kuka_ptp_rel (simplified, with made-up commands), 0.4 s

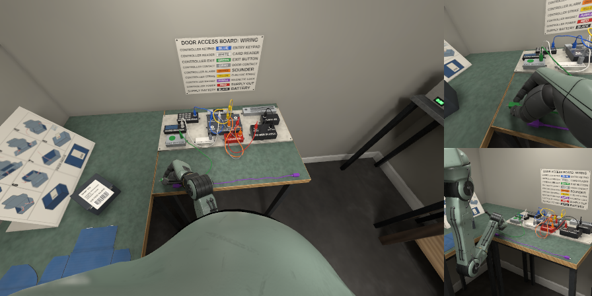R joints -31 -11 132 23 -74 34, 376 337 889, -22 64 -73, 96 28 -4, 1, tips 19 42 149, 22 70 151, 8 54 76, -13 52 67. Torso joints 596. Base. Head 14 53. Camera 102 17 1568, 58 14 -80, 23 -97 0

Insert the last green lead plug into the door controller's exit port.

PTP_REL {A1 0.67, A2 8.12, A3 3.08, A4 -4.42, A5 -12.90, A6 -1.01}
GRIP(0.0)
SET_thumb({thumb_x 1.8, thumb_y 1.2, thumb_z -0.7})
SET_index({index_x -0.2, index_y -0.7, index_z -1.3})
